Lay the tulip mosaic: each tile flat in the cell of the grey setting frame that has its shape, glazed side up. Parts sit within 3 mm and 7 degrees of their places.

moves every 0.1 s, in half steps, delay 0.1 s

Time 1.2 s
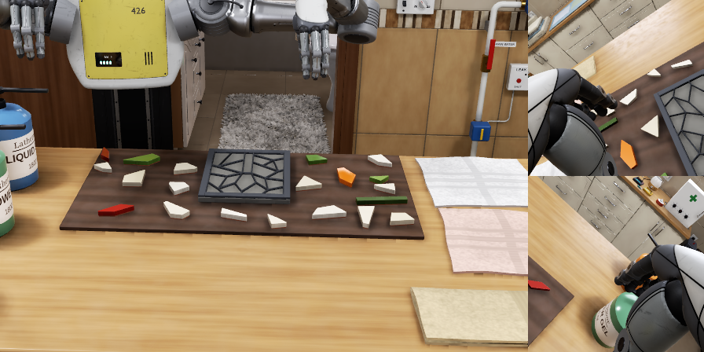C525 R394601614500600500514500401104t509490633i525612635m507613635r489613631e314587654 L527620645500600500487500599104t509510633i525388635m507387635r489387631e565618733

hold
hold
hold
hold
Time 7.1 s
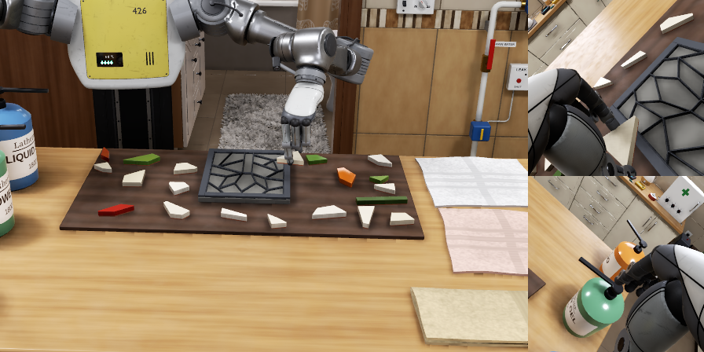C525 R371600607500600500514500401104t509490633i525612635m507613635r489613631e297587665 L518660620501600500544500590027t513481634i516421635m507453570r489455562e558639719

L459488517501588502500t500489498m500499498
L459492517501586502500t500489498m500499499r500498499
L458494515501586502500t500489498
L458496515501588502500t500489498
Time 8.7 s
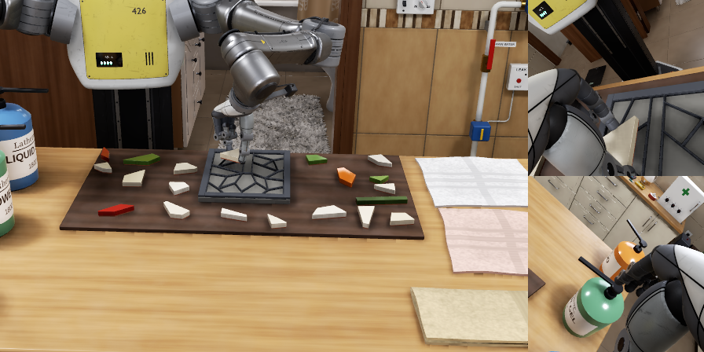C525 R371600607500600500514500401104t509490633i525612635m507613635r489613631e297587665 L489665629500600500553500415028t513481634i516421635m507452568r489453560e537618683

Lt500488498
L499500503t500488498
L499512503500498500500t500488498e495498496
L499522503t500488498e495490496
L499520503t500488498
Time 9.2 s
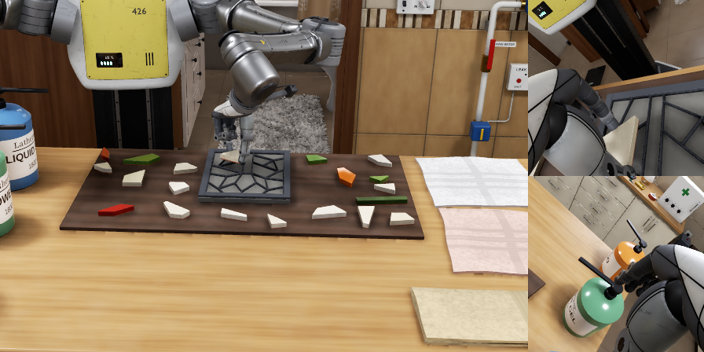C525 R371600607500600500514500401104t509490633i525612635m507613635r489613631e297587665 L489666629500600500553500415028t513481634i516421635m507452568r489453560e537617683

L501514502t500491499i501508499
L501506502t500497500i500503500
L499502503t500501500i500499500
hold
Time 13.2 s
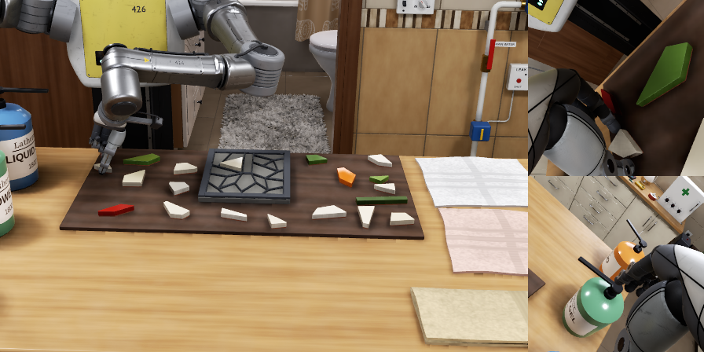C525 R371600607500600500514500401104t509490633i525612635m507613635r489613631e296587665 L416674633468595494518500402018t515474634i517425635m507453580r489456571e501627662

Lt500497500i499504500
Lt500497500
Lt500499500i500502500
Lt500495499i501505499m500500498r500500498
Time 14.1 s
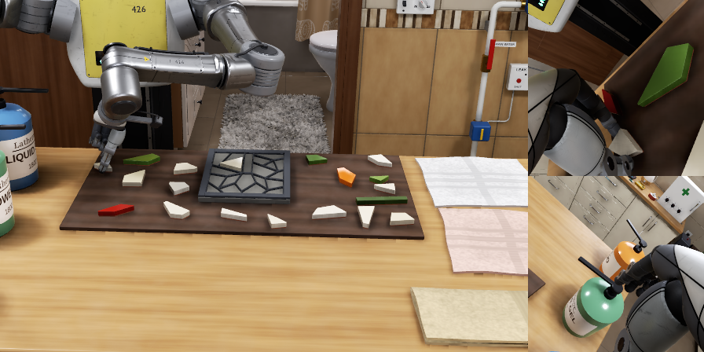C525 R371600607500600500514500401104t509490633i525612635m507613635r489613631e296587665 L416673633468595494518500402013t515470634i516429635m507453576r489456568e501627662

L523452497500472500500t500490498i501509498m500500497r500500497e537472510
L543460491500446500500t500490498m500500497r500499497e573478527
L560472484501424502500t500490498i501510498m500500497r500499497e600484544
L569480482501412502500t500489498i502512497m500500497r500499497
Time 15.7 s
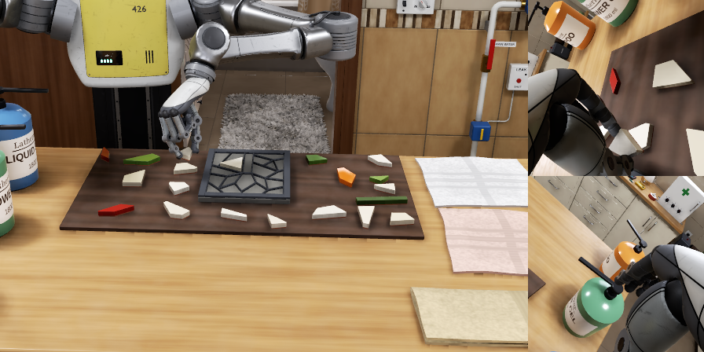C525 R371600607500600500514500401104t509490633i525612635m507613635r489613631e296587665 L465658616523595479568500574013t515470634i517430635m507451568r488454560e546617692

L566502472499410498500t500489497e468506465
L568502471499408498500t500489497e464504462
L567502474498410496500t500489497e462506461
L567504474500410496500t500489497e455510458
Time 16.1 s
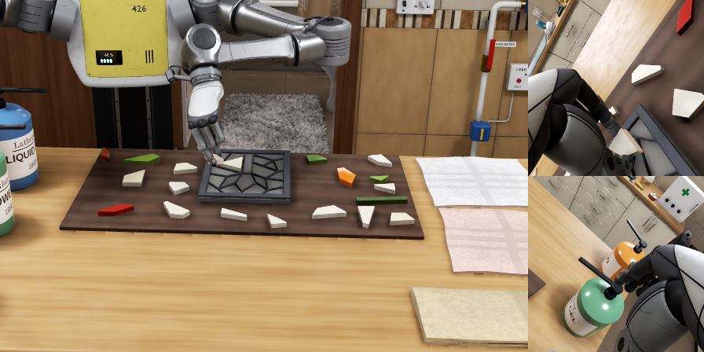C525 R371600607500600500514500401104t509490633i525612635m507613635r489613631e296587665 L480659611531595498507500600013t515470634i517430635m507451568r488454560e541618687

L569504473500410496500t500489497e456490460
L569506473500410496500t500489498e456458460
Re504504495 L572506473500410496500t500489498e453436462
L572504473501410497500t500488497e445430461
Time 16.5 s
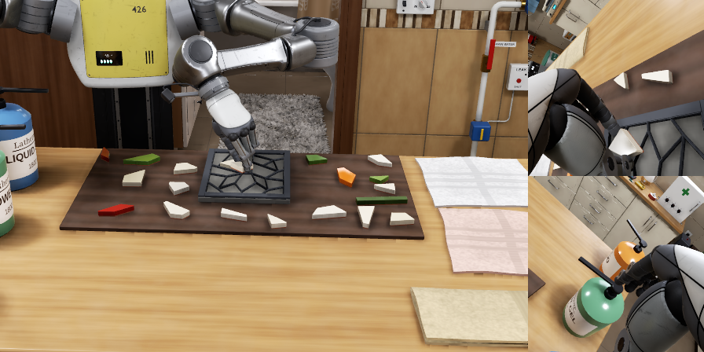C525 R371601607500600500514500401104t509490633i525612635m507613635r489613631e296587665 L495661605526595518443500582013t515470634i517430635m507451568r488454560e533615679

L569506477499414498500t500488497e441440461
L554512483498436496500t500488497e449466468
L536518490498460496500t500489497e464486478
L517512498499480498500t500489497e476496485
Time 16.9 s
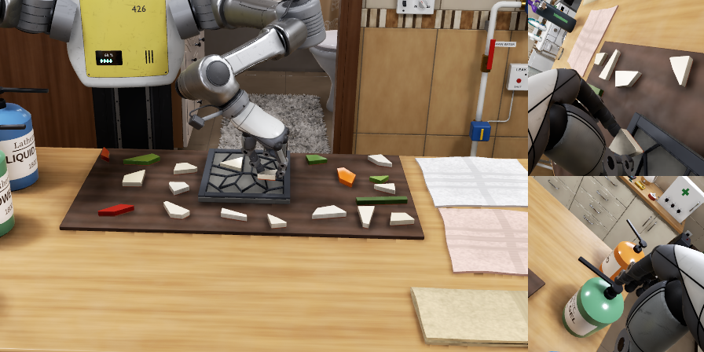C525 R371600607500600500514500401104t509490633i525612635m507613635r489613631e296587665 L508663601512595530407500536013t515470634i517430635m507451568r488454560e524603673

L505502502t499489497
Lt499488497
Lt499488497
L499500503t499489497
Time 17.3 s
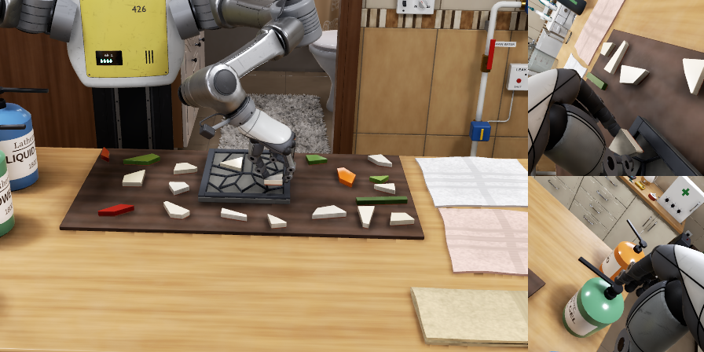C525 R371600607500600500514500401104t509490633i525612635m507613635r489613631e296587665 L510665600510595531404501528013t515470634i517430635m507451568r488454560e521602671

L501512502t499489497
L502522504t499488497e493506495
L502520504t499488497e491496496
L499512503t499491498i501508498e488492495
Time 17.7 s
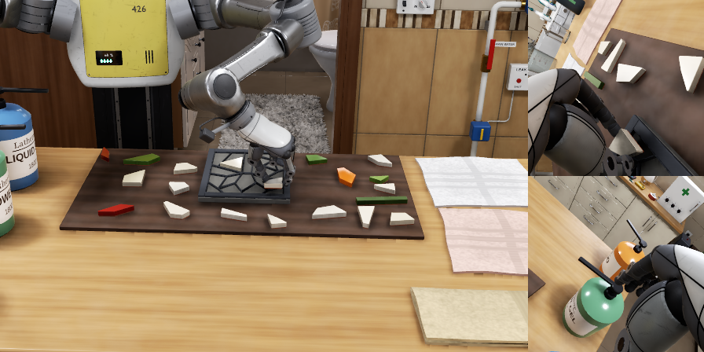C525 R371600607500600500514500401104t509490633i525612635m507613635r489613631e296587665 L511668600510594531404501528013t515470634i517430635m507451568r488454560e521602671

L499506503t500497499i501503499e490500494
Lt500501500i500499500
hold
L501500502t500501500i500499500
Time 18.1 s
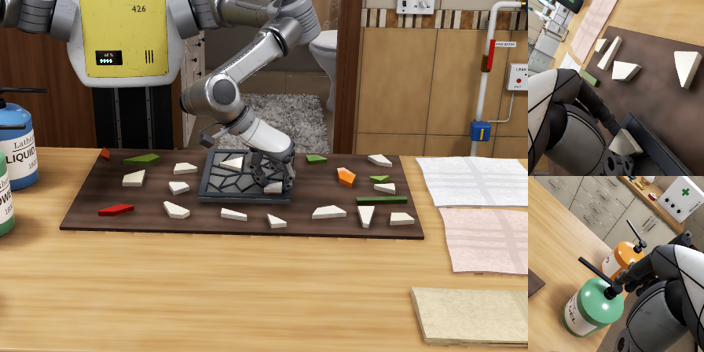C525 R371600607500600500514500401104t509490633i525612635m507613635r489613631e296587665 L510670600510595531404501528015t515471634i517429635m507451568r488454560e520601671

L501498502
L501494502t500502500i500496500
L501486502t499503500i500495500
L502480504m500501503r500501503e492484497
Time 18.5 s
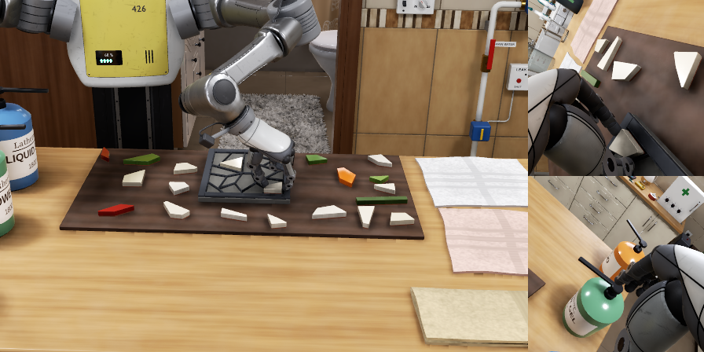C525 R371600607500600500514500401104t509490633i525612635m507613635r489613631e296587665 L510669600510595531404501528017t515473634i517427635m507451568r488454560e520601671

L500486504t500501500m500502507r501502506
Lm500502508r501503507
Lm500500507r500501506
L501498502m499499505r500500505
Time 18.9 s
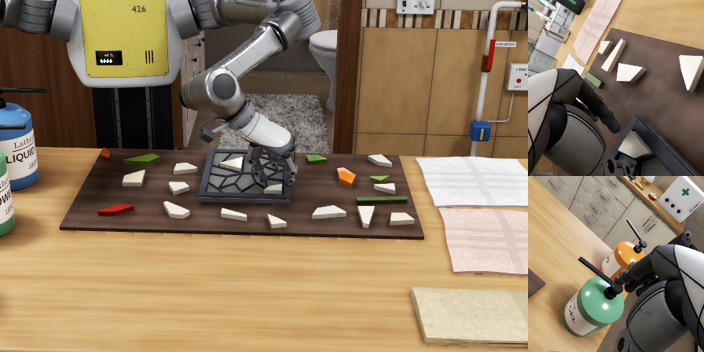C525 R371600607500600500514500401104t509490633i525612635m507613635r489613631e296587665 L510667600510595531404501528020t514475634i517423635m507454574r489456566e520598671

L503496501500502500500m499499504
L516484496498510501500
L537472489495520503500t500502500i500498500m500500501r500500501
L574474477489538506500
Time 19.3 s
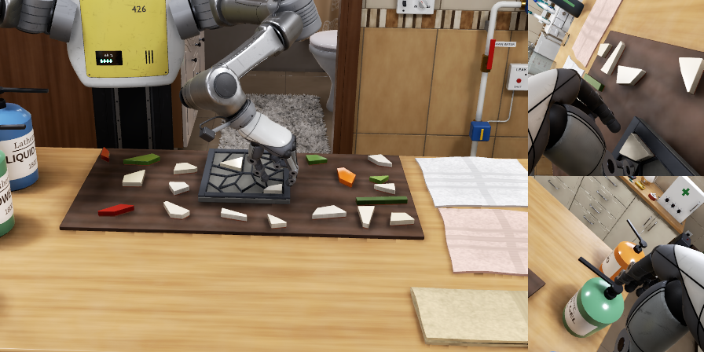C525 R371600607500600500514500401104t509490633i525612635m507613635r489613631e296587665 L512666600511595531405501531021t514475634i517423635m506453580r489456571e521598672

L605482467484554508500t500502500
L620490462483560511500e581500568
L625494459482564514500e574504567
L624498457485564515500
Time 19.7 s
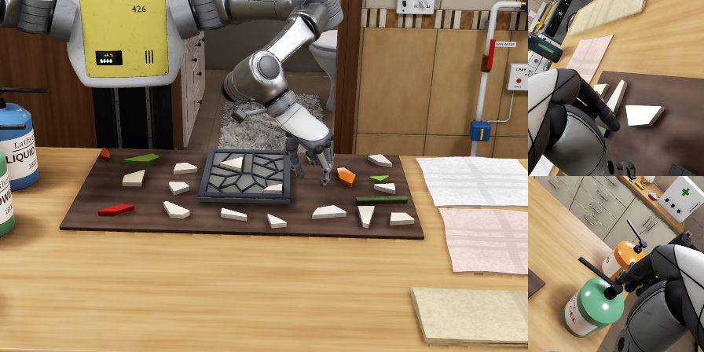C525 R371600607500600500514500401104t509490633i525612635m507613635r489613631e296587665 L531662592514597518422500562024t514477634i517421635m507453580r489456571e535596683

L621500459486562516500
L614502463489558517500
L606504465491552516500
L590510469491544514500
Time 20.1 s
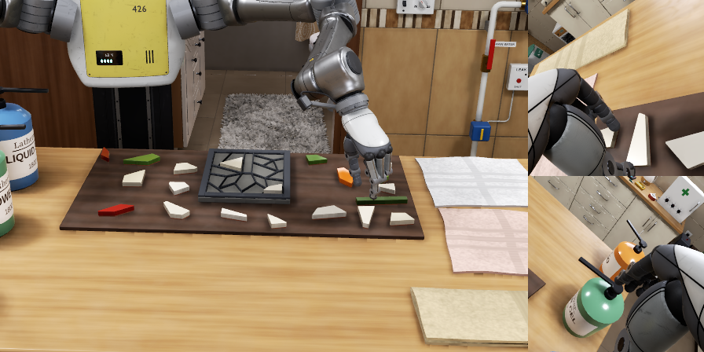C525 R371600607500600500514500401104t509490633i525612635m507613635r489613631e296587665 L557663583507600506458498591024t514477634i517421635m507453580r489456571e545600692

L563520478491532509500
L535522489494518505500
L514512497
hold
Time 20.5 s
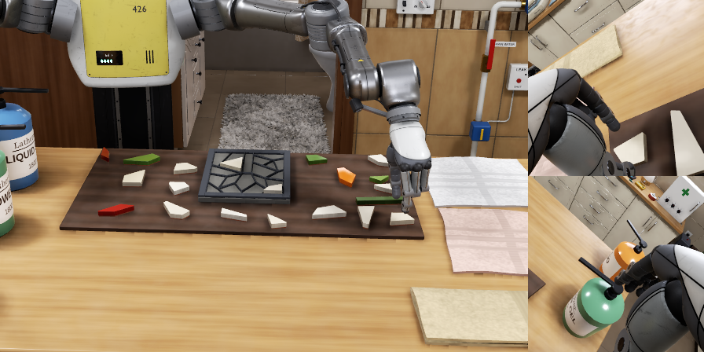C525 R371600607500600500514500401104t509490633i525612635m507613635r489613631e296587665 L572667577499600501482499598024t514477634i517421635m507453580r489456571e540609686

L497496504499500498500
hold
hold
hold
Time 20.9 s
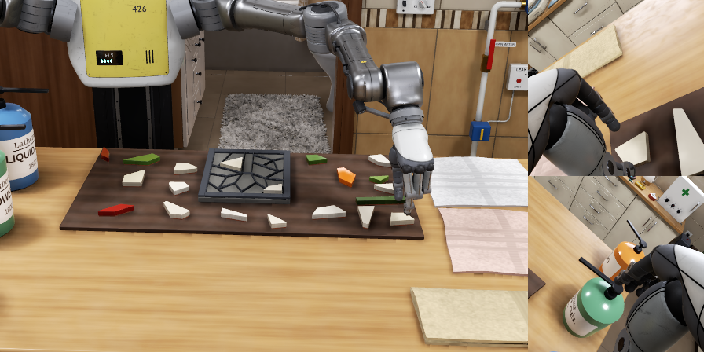C525 R371600607500600500514500401104t509490633i525612635m507613635r489613631e296587665 L572667577500600500482500598024t514477634i517421635m507453580r489456571e540609686

hold
L494496505
hold
hold
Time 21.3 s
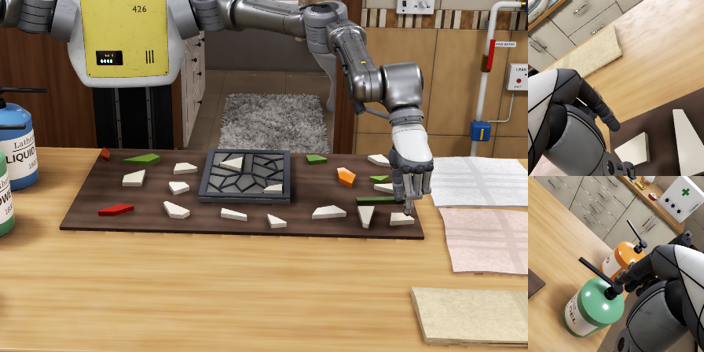C525 R371600607500600500514500401104t509490633i525612635m507613635r489613631e296587665 L571667577500600500482500598024t514477634i517421635m507453580r489456571e540609686

L497498504
hold
L497502504
L497516504500498500500
L497530504500494500500
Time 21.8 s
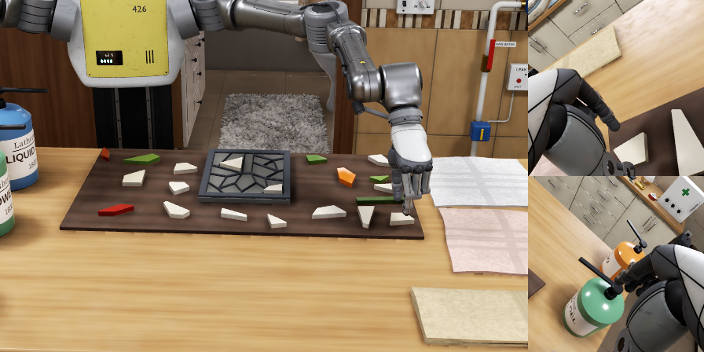C525 R371600607500600500514500401104t509490633i525612635m507613635r489613631e296587665 L571667577500600500482500598024t514477634i517421635m507453580r489456571e540609686

L497530504
L497524504t500498500i499501500
L497512504t501495500i500505500
Li500505500
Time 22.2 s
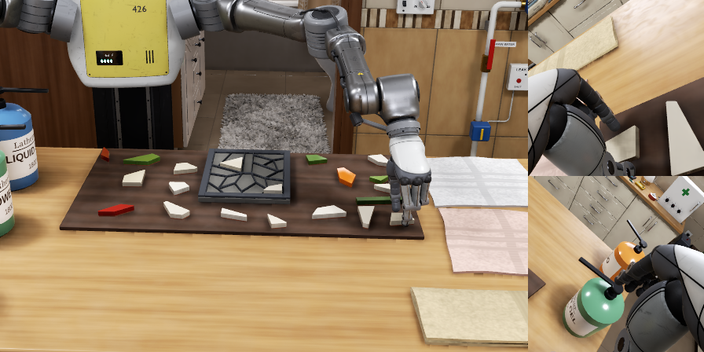C525 R371600607500600500514500401104t509490633i525612635m507613635r489613631e296587665 L571674577500600501480499598023t514476634i516421635m507453580r489456571e540612686

Lt501496500i500505500
Lt501497500i500505500
Lt501497500i500505500
Lt500499500i500503499
Lt500495499i500507498m500500499r500500499
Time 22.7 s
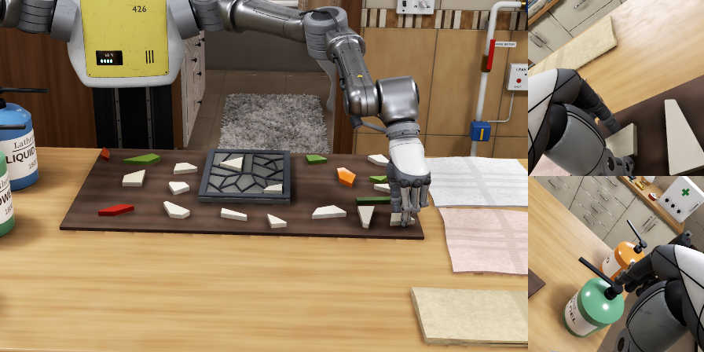C525 R371600607500600500514500401104t509490633i525612635m507613635r489613631e296587665 L571674577500600500480500598016t515472634i516426636m507453580r489456571e540612686

Lt500491498i501510497m500500496r500500497
Lt501489497i502511497
Re503504496 L497494504t501489497m500500497r500500497e492496493
L497480504t501489498i501511498m500500497r500500497
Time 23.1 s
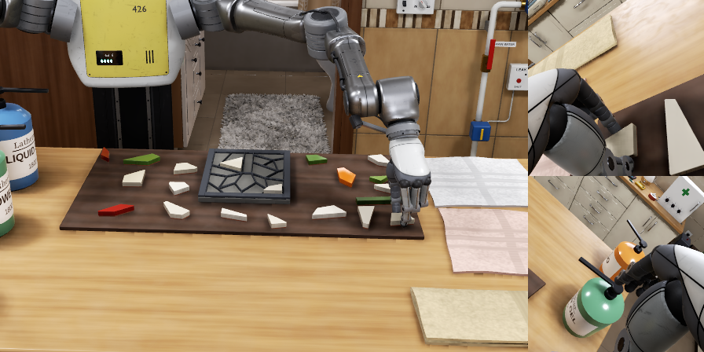C525 R371600607500600500514500401104t509490633i525612635m507613635r489613631e296587665 L571674577500600501479499598014t515471634i517428635m507453576r489456569e540612686

L496462505498502501500t501489498m500500497r500500497
L480444513500512500500t501489498m500500497r500500497
L458432524500528500500t500489497m500500497r500499497
L426442544500556500500t500489497m500500497r500499497
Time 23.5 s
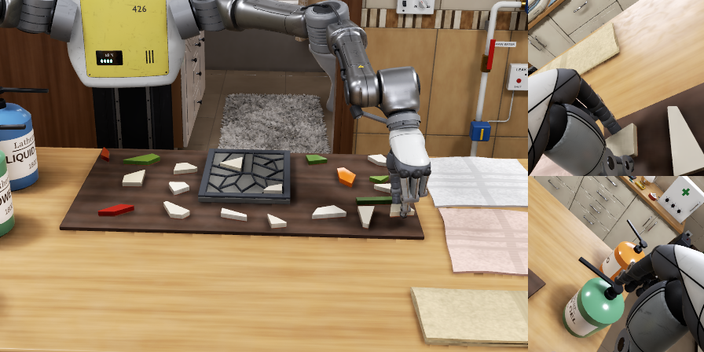C525 R371600607500600500514500401104t509490633i525612635m507613635r489613631e296587665 L570668578500600500483500599014t515471634i516427636m507453573r489456565e542608688

L395462562500580500500t501489497m500500497r500499497e537482548
L381478570501590502500t500490497m500499497r500499498e527492538
L378488569501592502500t500490497r500499498e514500518
L375496568502594504500t500490497m500499499r500499499
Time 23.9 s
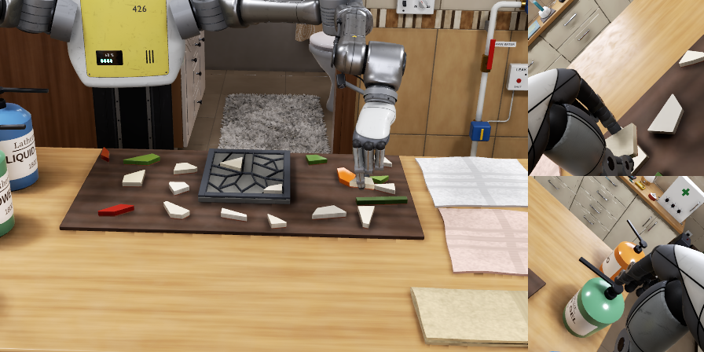C525 R371600607500600500514500401104t509490633i525612635m507613635r489613631e296587665 L550659589501600500534500594014t515470634i516427636m507452569r489455561e550602699

L376500570502594504500t500489498
L378506569504592503500t500489498
L385512565504588503500t500489498e480520466
L411524549504568503500t500489497e479520468
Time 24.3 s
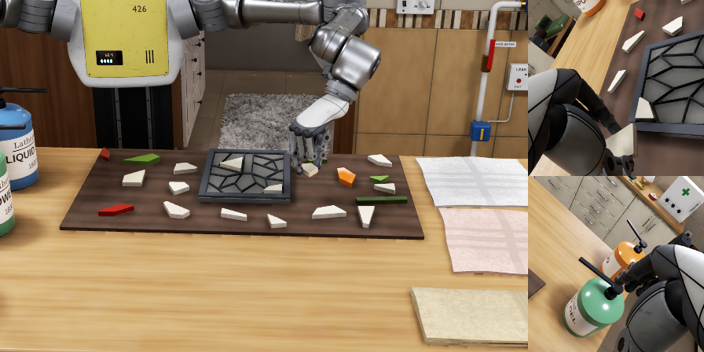C525 R371600607500600500514500401104t509490633i525612635m507613635r489613631e296587665 L524659603501600499586499551015t515471634i516428636m507452568r489454560e551605701

L443530533502544504500t500489497
L473522517502522504500t500489497
Lt500489497
Lt500489497
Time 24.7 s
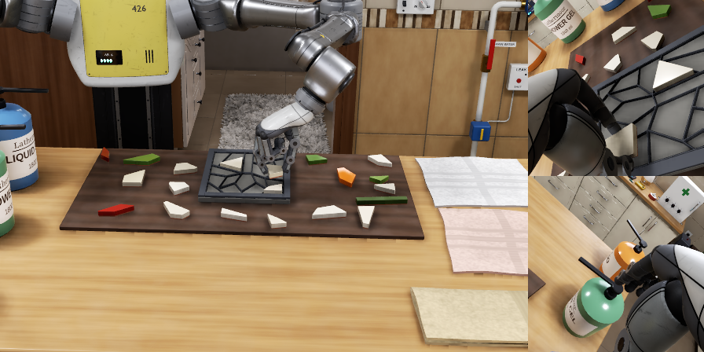C525 R371600607500600500514500401104t509490633i525612635m507613635r489613631e296587665 L510665610500600499599500517015t515471634i516428636m507451568r489454560e549608697

L497498504t500490498
Re505510497 L497500504502500499500t500490498
L499510503502506499500t500489498
L500520500503510501500t500489497
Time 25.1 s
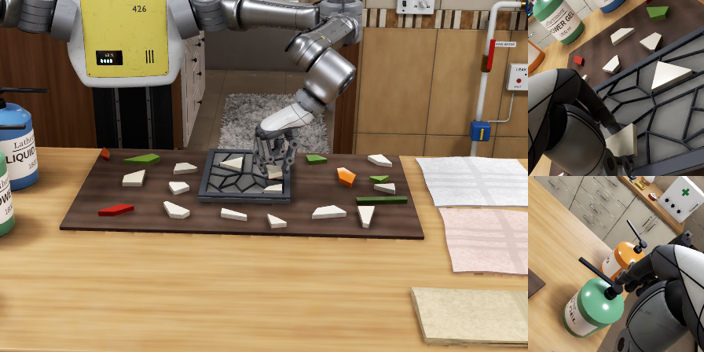C525 R371600607500600500514500401104t509490633i525612635m507613635r489613631e296587665 L510665610500600500599500517015t515471634i516428636m507451568r489454560e549609697

L500518500t500489497
L501514502500502500500t500492498i501508498
L499506503t500497500i500503500
L499502503t500501500i500499500
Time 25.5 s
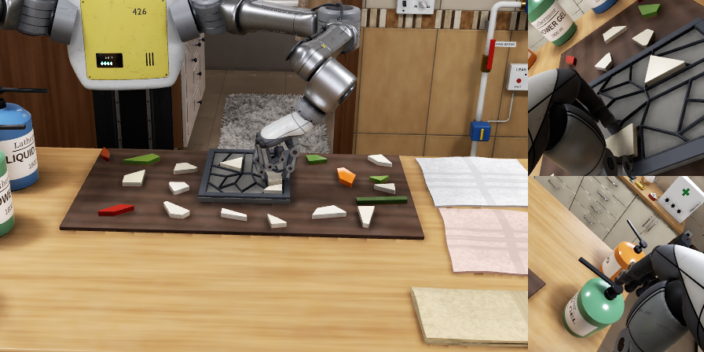C525 R371600607500600500514500401104t509490633i525612635m507613635r489613631e297588665 L510669610499600501599501512015t515471634i516428636m507451568r489454560e548612695

hold
Lt500501500
Lt500501500i500499500
L499494503t499503500i500497500
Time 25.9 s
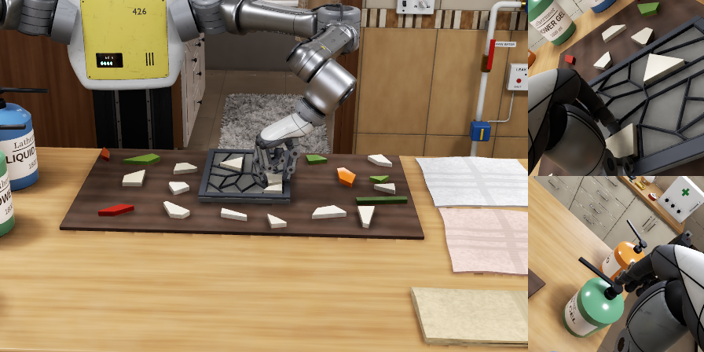C525 R371600607500600500514500401104t509490633i525612635m507613635r489613631e297588665 L510670610499600501599500512017t515472634i516426636m507451568r489454560e548612695

L499484503t499505500i500496500
L499478503t499503500m500501503r500501503
L499484503i500499500m500501507r500501506
Li500501500m500502508r500501506
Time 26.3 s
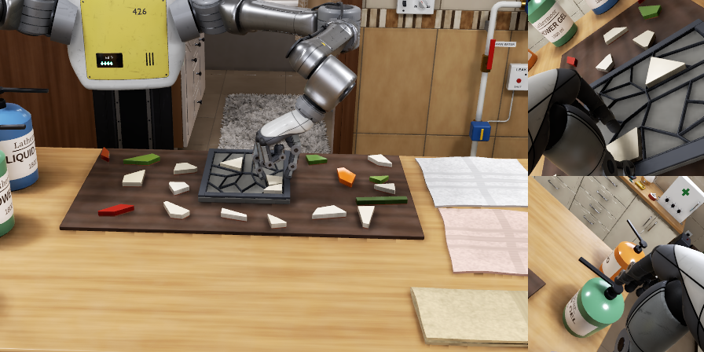C525 R371600607500600500514500401104t509490633i525612635m507613635r489613631e297588665 L510667610499600501599500512023t514476634i516422636m507452570r489455562e548611695

Lm500500507r500501506
Lm500500502r500501505
Lm500500502
Lm500500502r500501502
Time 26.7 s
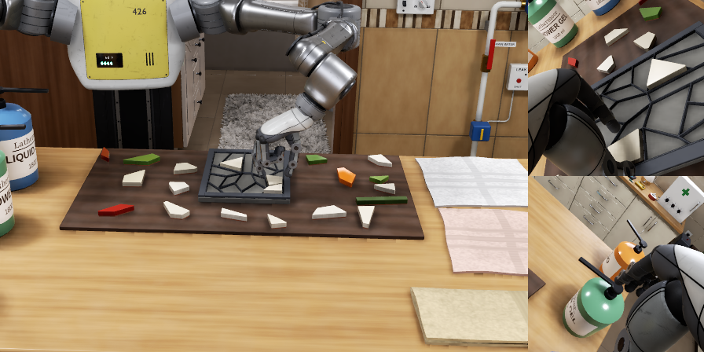C525 R371600607500600500514500401104t509490633i525612635m507613635r489613631e297588665 L510667610499600501599500512022t514476634i516422636m507453577r489456569e548611695

hold
L501498502m500499502
hold
hold
hold
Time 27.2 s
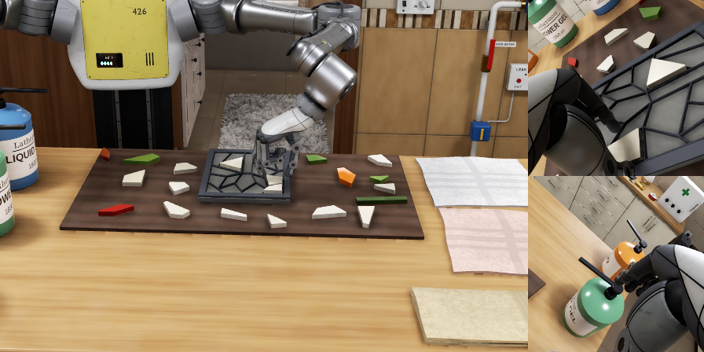C525 R371600607500600500514500401104t509490633i525612635m507613635r489613631e297588665 L511667610499600501599500512022t514476634i516422636m507453580r489457571e548611695

L498482483500488500500t500498500i500501500
L498468458499472498500
L497472420499448498500t500499500e470484464
L493484388499426498500e457486453
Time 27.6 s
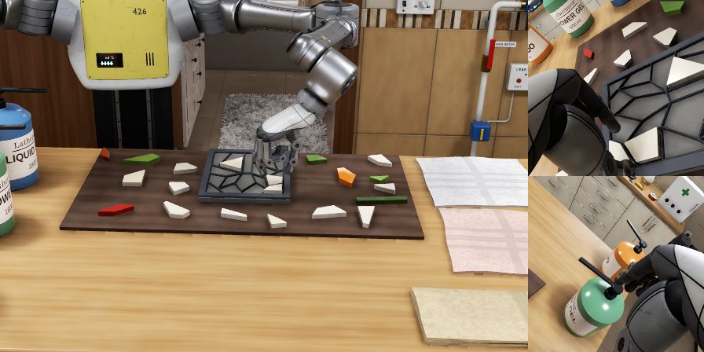C525 R371600607500600500514500401104t509490633i525612635m507613635r489613631e297588665 L511663603500600501596500527021t514475634i516423636m507453580r489457571e546610693

L494496372497416499500e448494444
L493506375497416499500e441498443
L495518405495436498500
L496526441494460497500
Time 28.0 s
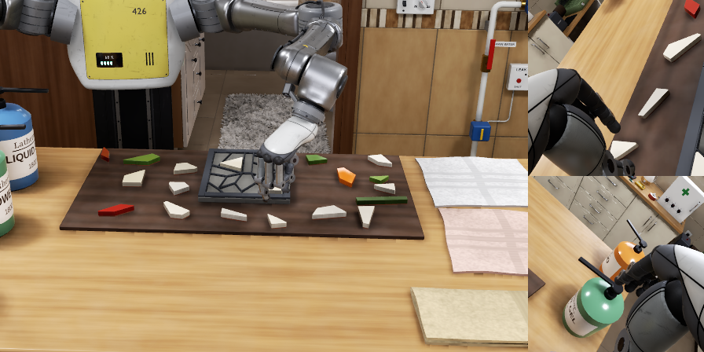C525 R371600607500600500514500401104t509490633i525612635m507613635r489613631e297587665 L510664575499600502562499578021t514475634i516423636m507453580r489457571e534608680

L499520476495480498500
L499506494
L501500502
hold
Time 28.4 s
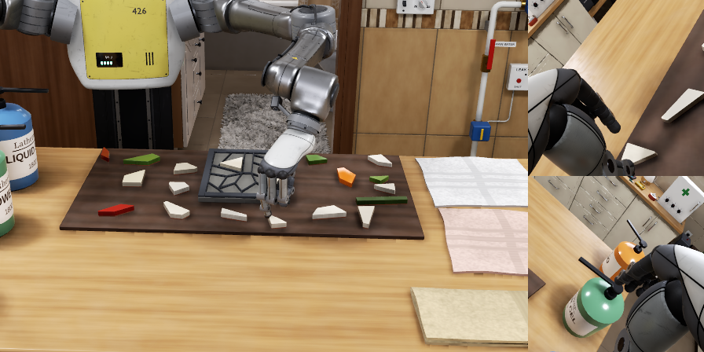C525 R371600607500600500514500401104t509490633i525612635m507613635r489613631e297587665 L510667571499600500555500583021t514475634i516423636m507453580r489457571e532609679

hold
hold
L499518503500496500500
L499534503500494500500
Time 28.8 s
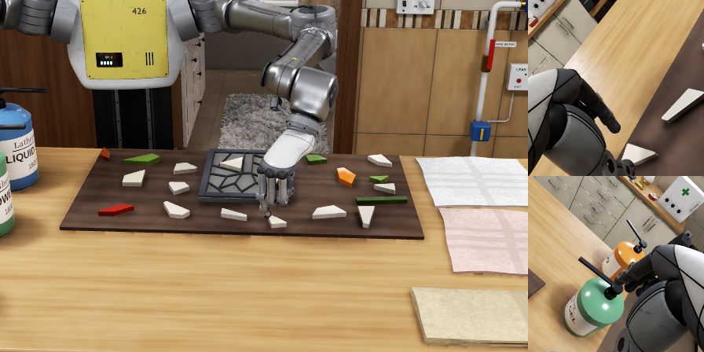C525 R371600607500600500514500401104t509490633i525612635m507613635r489613631e297587665 L510668571500600500554500584021t514475634i516423636m507453580r489457571e532610679

L499534503500496500500
L499522503
L499512503
hold
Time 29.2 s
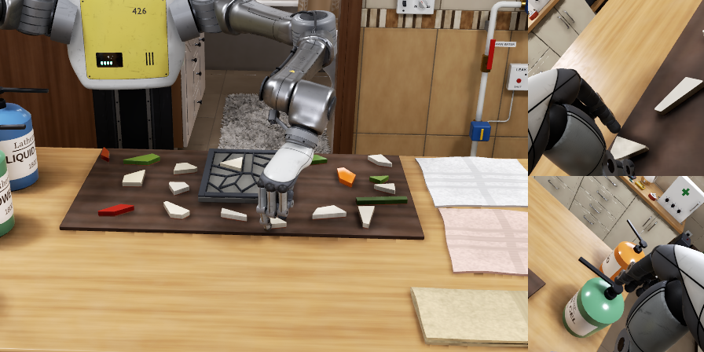C525 R371600607500600500514500401104t509490633i525612635m507613635r489613631e297587665 L510674571500600500553500585021t514475634i516423636m507453580r489457571e533612679

hold
Lt500499500i500503500
Lt501496500i500506499
Li500507499
Lt501496500i500506500
